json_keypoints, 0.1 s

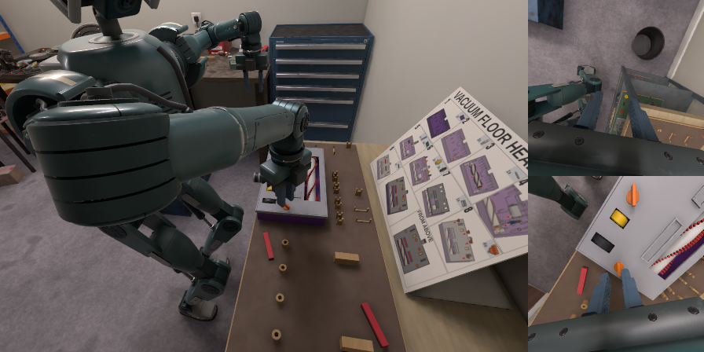R 413 -142 93, 0 0 -100, 65 76 0, 18. L 260 346 165, 0 1 -100, 100 0 0, 40. Base. Camera 430 -528 507, -13 74 -66, 99 14 -4
{"right": {"points": [412.6, -141.7, 213.0, 400.7, -156.3, 92.9, 425.6, -127.3, 93.0]}, "left": {"points": [260.4, 345.5, 284.7, 290.1, 346.2, 164.6, 230.2, 346.5, 164.8]}, "base": [0.0, 0.0, 0.000]}

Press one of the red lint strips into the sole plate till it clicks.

{"right": {"points": [409.0, -150.9, 216.0, 400.5, -170.8, 96.0, 418.7, -130.7, 96.1]}, "left": {"points": [260.2, 345.4, 284.8, 290.0, 346.2, 164.8, 230.1, 346.5, 164.8]}, "base": [-0.1, 0.1, 0.000]}
